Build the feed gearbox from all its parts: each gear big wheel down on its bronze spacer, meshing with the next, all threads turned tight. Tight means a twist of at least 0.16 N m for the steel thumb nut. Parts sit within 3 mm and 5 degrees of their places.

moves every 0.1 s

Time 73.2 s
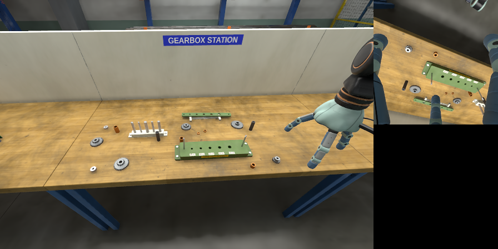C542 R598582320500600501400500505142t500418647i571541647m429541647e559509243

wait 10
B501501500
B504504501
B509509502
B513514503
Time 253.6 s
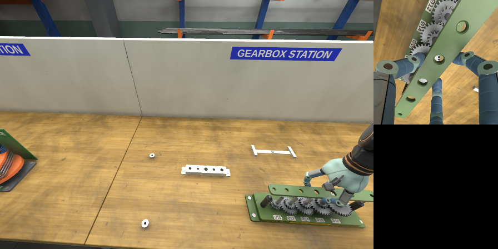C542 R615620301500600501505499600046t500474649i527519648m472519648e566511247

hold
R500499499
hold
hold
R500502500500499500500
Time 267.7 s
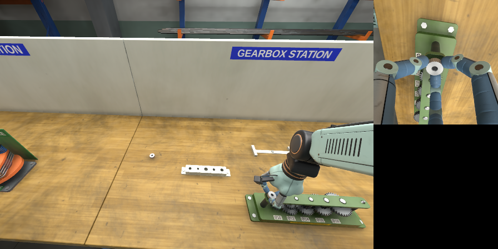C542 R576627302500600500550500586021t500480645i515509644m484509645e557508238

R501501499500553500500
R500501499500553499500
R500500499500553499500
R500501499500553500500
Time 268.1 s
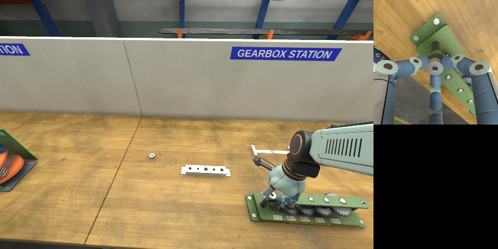C542 R577627301500600500597500525021t500480645i515509644m484509645e556508238

R500501499500553500500
R500501499500553500500
R499501499500552499500
R499500499500553499500
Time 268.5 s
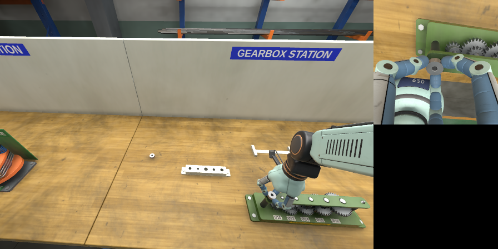C542 R577627301500600500586500448021t500480645i515509644m484509645e556508238

R499500499500553500500
R499501499500553500500
R499501499500553499500
R499501500500552499500
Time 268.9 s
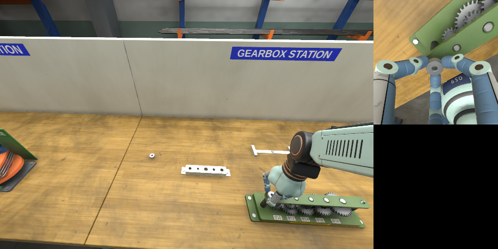C542 R576627301500600500523500403021t500480645i516509644m484509645e556508238

R499501500500550500500
R499500500500531500500
hold
hold
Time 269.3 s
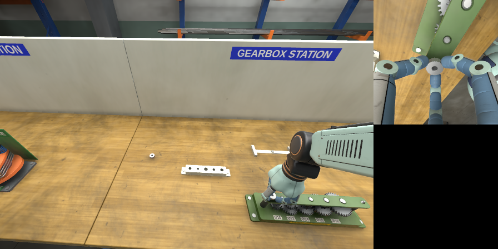C542 R576627301500600500486500401021t500480645i516509644m484509645e556508238

R500501500500500500500
Rt500505498i494497497m504495497
Rt500502499i498499499m502498499
R500501500500499500500t500499500i501501500m499501500
R499501500500497500500t500498500i502501500m498501500
R500500500500491500500
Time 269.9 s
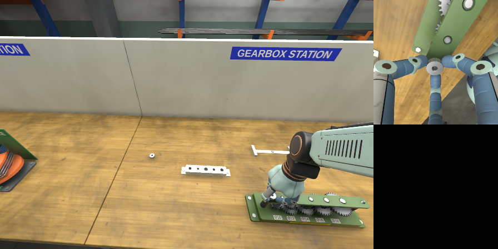C542 R576627301500600500490500401025t500477645i517510645m483510645e556508238

R500500500500474500500
R500500500500458500500
R500500500500450500500t500501500
R500500500500448501500
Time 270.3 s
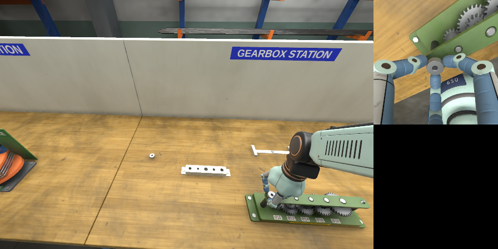C542 R576627301500600500550500413026t500478645i518510645m482510645e556508238

R500500500500448501500
R500500501500447500500
R500500501500448500500
R500500500500448501500
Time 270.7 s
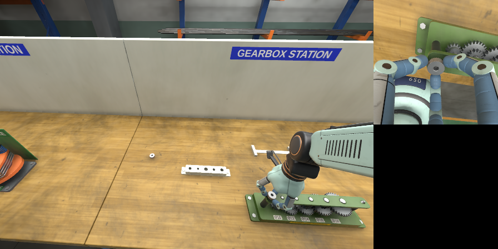C542 R576627301500600500596500474026t500478645i518511645m482510645e556508238

R500500500500447501500i500498500
R499500500500447500500
R499500500500447500500
R500500500500447500500i499498499
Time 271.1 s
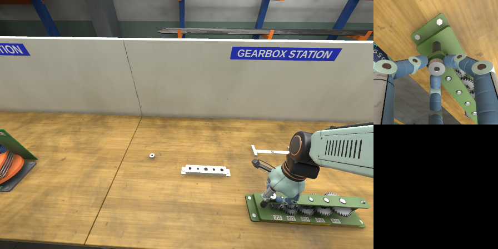C542 R576627301500600500591500541026t500478645i519511645m482510645e556508238

R500500500500448501500
R500500500500447501500i498498499
R500500500500447500500
R500500500500447500500
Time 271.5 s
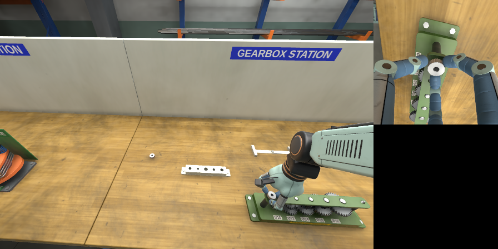C542 R576627301500600500526500597026t500478645i518510645m481509645e556508238

R500500500500447500500
R500499500500447500500i499498500m501501500
R500499500500448500500m502501500
R500500500500448500500
